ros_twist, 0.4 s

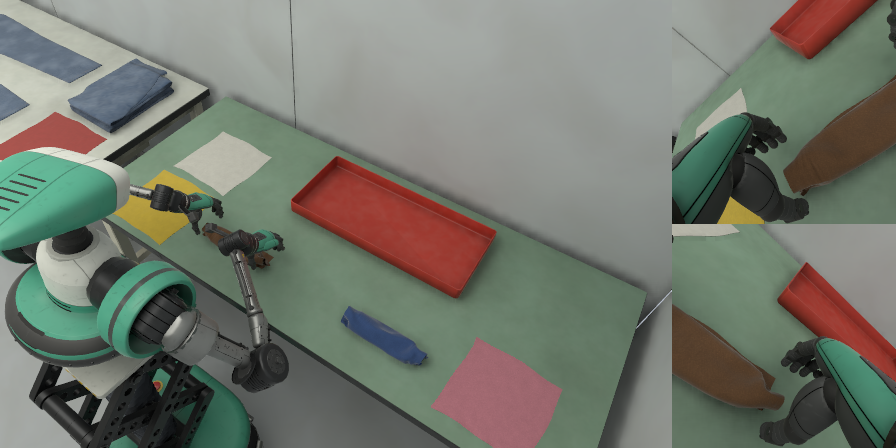R 455 -114 51, 6 0 -100, 100 5 6, 75, tips 15 2 124, 21 92 126, 4 92 126, -12 92 122, -27 93 108. L 453 107 52, 5 -2 -100, -100 8 -5, 75, tips 15 -2 124, 21 -91 125, 4 -92 125, -13 -92 122, -27 -91 108. Base. Camera -198 -805 1274, 55 36 -76, 58 -82 3

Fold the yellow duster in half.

right_twist: {linear: {x: -0.032, y: 0.023, z: 0.056}, angular: {x: 0.01, y: 0.07, z: -0.02}}
right_gripper: {position: 0.075}
right_thumb: {thumb_x: 0.000, thumb_y: 0.000, thumb_z: 0.000}
right_index: {index_x: 0.000, index_y: 0.000, index_z: 0.000}
right_middle: {middle_x: 0.000, middle_y: 0.000, middle_z: 0.000}
right_ring: {ring_x: 0.000, ring_y: 0.000, ring_z: 0.000}
right_little: {little_x: 0.000, little_y: 0.000, little_z: 0.000}
left_twist: {linear: {x: -0.036, y: 0.028, z: 0.053}, angular: {x: 0.01, y: 0.06, z: 0.06}}
left_gripper: {position: 0.075}
left_thumb: {thumb_x: 0.000, thumb_y: 0.000, thumb_z: 0.000}
left_index: {index_x: 0.000, index_y: 0.000, index_z: 0.000}
left_middle: {middle_x: 0.000, middle_y: 0.000, middle_z: 0.000}
left_ring: {ring_x: 0.000, ring_y: 0.000, ring_z: 0.000}
left_little: {little_x: 0.000, little_y: 0.000, little_z: 0.000}
cmd_vel: {linear: {x: 0.000, y: 0.000}, angular: {z: 0.000}}
